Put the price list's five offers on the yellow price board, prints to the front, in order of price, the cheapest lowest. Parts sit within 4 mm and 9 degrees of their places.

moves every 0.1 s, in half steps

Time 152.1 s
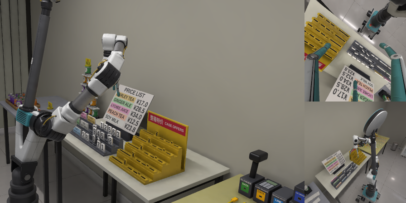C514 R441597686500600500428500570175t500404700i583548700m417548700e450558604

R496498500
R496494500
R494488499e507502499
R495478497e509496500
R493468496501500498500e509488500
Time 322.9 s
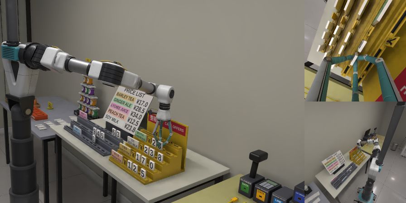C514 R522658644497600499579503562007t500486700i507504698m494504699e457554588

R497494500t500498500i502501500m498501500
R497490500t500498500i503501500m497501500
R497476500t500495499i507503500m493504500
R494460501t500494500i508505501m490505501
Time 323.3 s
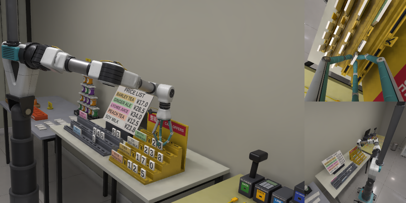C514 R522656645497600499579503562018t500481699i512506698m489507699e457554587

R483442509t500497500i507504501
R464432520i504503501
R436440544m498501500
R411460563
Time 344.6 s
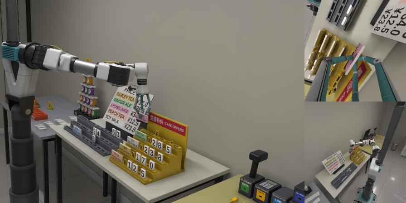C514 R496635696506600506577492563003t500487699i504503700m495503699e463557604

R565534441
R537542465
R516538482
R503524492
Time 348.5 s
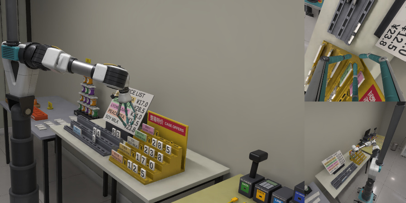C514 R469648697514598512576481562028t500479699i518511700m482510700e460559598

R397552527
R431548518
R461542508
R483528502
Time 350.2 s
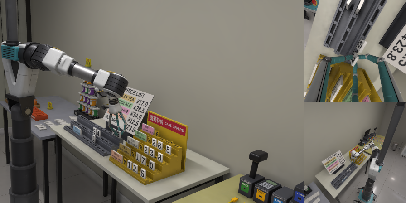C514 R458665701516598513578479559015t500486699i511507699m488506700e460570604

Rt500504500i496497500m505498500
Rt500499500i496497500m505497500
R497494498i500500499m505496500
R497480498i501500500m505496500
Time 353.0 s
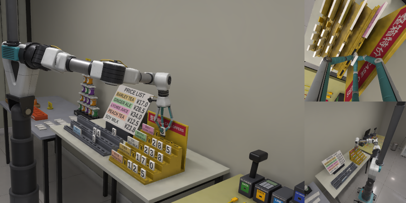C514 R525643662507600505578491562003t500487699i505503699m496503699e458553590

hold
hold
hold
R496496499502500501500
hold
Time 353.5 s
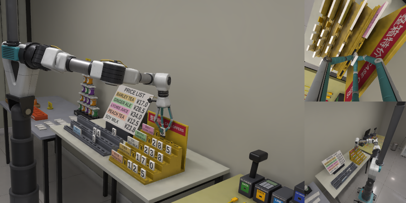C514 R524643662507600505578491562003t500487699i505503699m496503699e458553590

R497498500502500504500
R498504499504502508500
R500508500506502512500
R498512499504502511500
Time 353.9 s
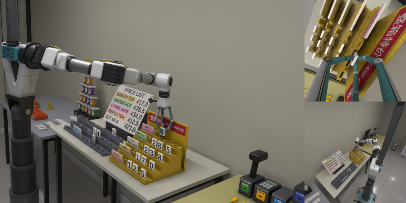C514 R524644662503600507578493562003t500487699i505503699m496503699e459554591

R497512500
R496514499502500504500
R496514499
R496516499
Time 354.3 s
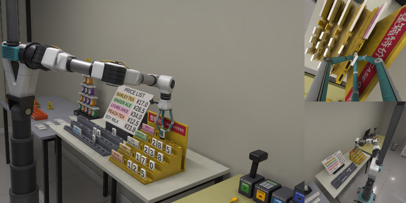C514 R524646663500600508579495562003t500487699i505503699m496503699e459555593

R497514500
R497512500
R497508500
R496504499
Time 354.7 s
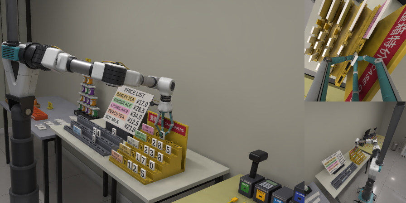C514 R524649663500600509579495562003t500487699i505503699m496503699e459555593

hold
hold
hold
hold
Rt500508497i491494496m509494496
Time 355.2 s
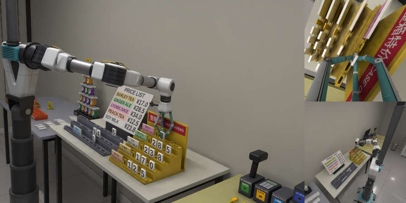C514 R524650663500600509579495562003t500487699i505503699m496503699e459556593

R496496499501500498500t500503499i497498499m503498499
R496494499502500497500t500499500i501500500m499500500
R496494499504500495500t500499500i501501500m499501500
R496494499504500495500t500498500i502501500m498501500
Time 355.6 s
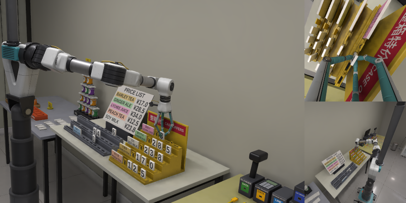C514 R524650663501599510579493562007t500485699i507505699m495505699e459555592

R496490499504500495500t500498500i502501500m498501500
R496476499t500495500i506503500m494503500
R492458501t500494500i509505500m490505500
R477440510t500497500i508504500m491504500
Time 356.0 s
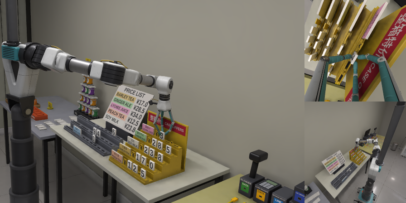C514 R524646663503599511578491561023t500479699i514509699m486509699e458554590

R457434523
R426448541500500497500
R399470556m499500500
R379496569501500496500
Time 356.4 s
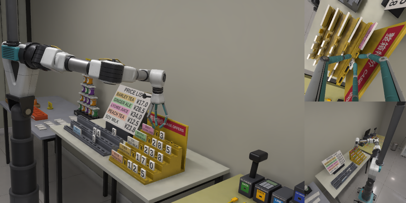C514 R513639669504599511578490561027t500479699i517510699m483510699e457552587

R371512573501500496500
R369522573501500496500
R367526572501500496500
R369526573502500494500
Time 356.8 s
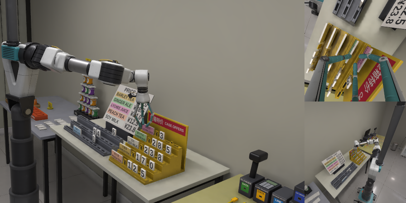C514 R493642681507599511578487561027t500479699i517510699m483510699e457553587

R367528575e511518526
R367526575502498497500
R367526575501498496500
R369526573501498496500
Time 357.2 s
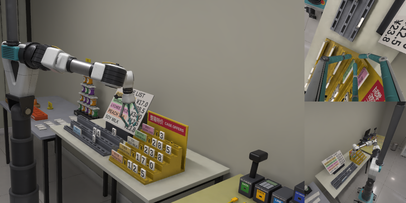C514 R473647693510599512577485562027t500479699i517510699m483510699e459557593

R369528573502500494500
R369528573502500494500e514548574
R369528573
R369526573502500494500
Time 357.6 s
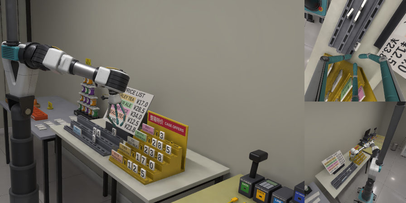C514 R453652705513598512577482562027t500479699i517510699m483510699e462565606

R369526573
R369530573501500496500
R375532571501500496500e489566607
R390538562e484558596
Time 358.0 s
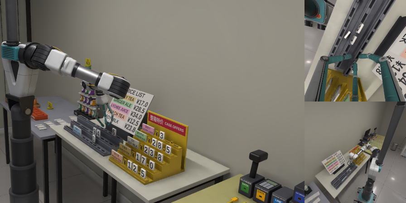C514 R435656715515598512576480562028t500479699i517510699m483510699e461576623

R411542548
R441540531
R468536516
R486524505
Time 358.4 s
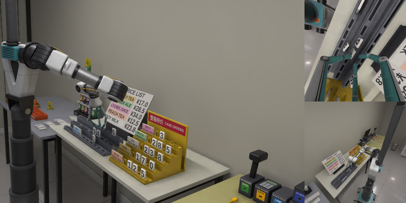C514 R424664721516598512576480562028t500479699i517510699m483510699e458583634

hold
hold
hold
hold
R497508500501498498500
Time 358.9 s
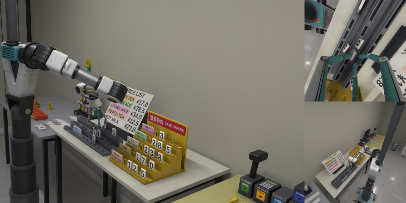C514 R424665721516598513576480562028t500479699i517510699m483510699e458584634

R496520499
R494534498
R496542499t500502500i499499500m502499500
R497538498t500504500i497498500m503498500
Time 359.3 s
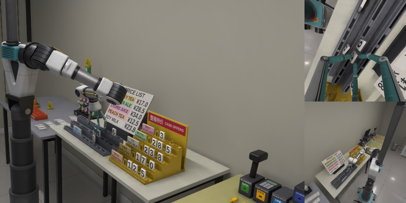C514 R424670721516598513576479562025t500481699i516509699m484509699e457587634

R497528500m503498500
R497516500t500504500i497498500m503498500
Rt500504500i497498500m503498500
Rt500504500i497498500m503498500
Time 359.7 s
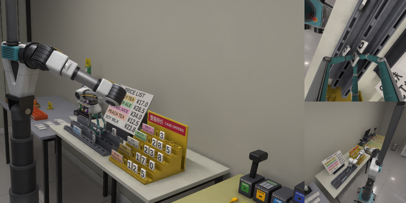C514 R424673721516598513575479562015t500486699i512507699m488507699e456588634

Rt500504500i497498500m503498500
R496496499t500499500i497498500m504498500
R496492499i496498500
R498480499i496498500m504498500
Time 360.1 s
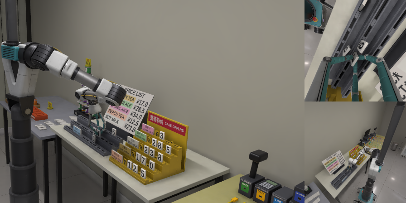C514 R424673721516598513575479562011t500485699i509505699m491505699e456588634

R498462499i496498500m504498500
R502436497i496498500m504498500
R508414493i496497500m504497500e521456486
R533402477i496497500m504497500e528438461
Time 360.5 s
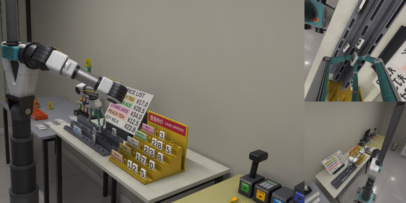C514 R425663721516598514575479562006t500484699i506503700m495503700e458585633

R562404459t500504499i495497498m505497498e531424430
R589418442499500502500t500509497i490495495m510494495
R608434431498500503500t500512496i487493493m513492493
R615448425
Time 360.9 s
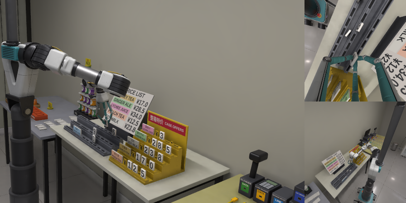C514 R439651712515598513576480562003t500486699i504502699m496502699e462573621

R622456422498500503500i487492494m513492494
R624460421498500503500t500511497
R625464422495500504500
R625464422i487493494
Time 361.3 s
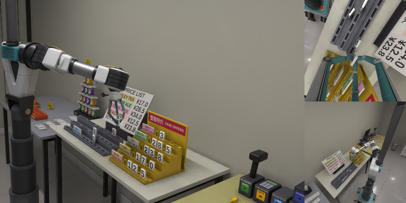C514 R459645699513598511576483563003t500486699i504502699m496502699e461563603

R625464422496500502500
R624462421498500503500
R624462421498500503500
R624462421498500503500
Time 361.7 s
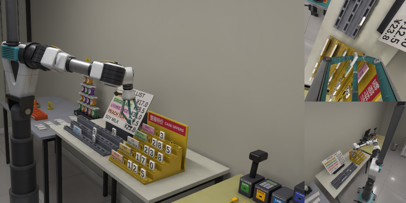C514 R479640687511599510576485563003t500486699i504503699m496502699e458555591

R625464422496500502500
R625464422496500502500
R625462422496500502500
R624462421496502502500
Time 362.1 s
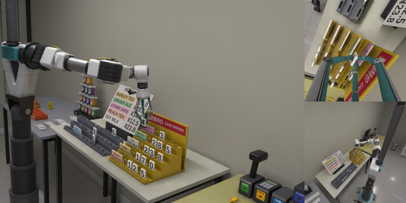C514 R497635676510599508576487563003t500486699i504503699m496502699e456551585

R624464421498502503500
R624466421498500503500
R624472421498500503500
R618492424496500502500e513500523
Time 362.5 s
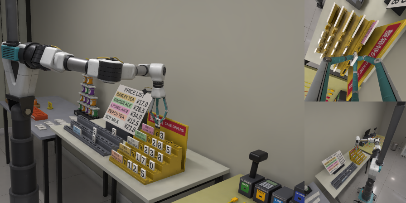C514 R519630662507600507577490563003t500486699i504503699m496502699e456550585

R609516430e514506531
R579546450e513512530
R547566468e509518524
R519566485e509522522
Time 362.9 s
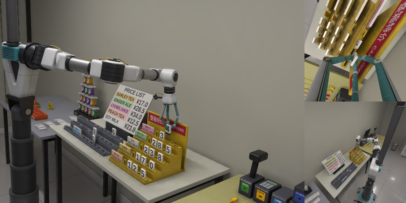C514 R532638654506600506577492563003t500486699i504503699m496502699e458551589

R505552494
R497532498
R496514499
hold
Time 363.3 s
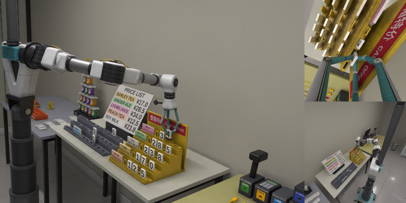C514 R533643653507600505577491563003t500486699i504503699m496502699e458553590

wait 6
R494496501
hold
hold
hold
R497500498
